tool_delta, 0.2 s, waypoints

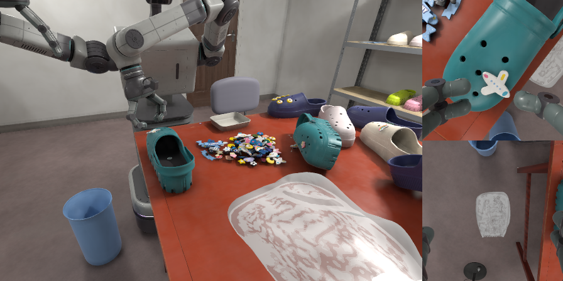R -443 67 553, 0 100 0, 92 0 38, 126, tips 0 -75 146, 12 74 147, -12 74 147. L -183 291 642, 27 95 -13, -55 5 -83, 41, tips 0 30 130, 12 -29 130, -12 -29 130. Camera 401, 1 48 88, 100 -1 0

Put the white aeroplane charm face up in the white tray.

R500500500 L501500504500500500499t500500500i500500501m500500501
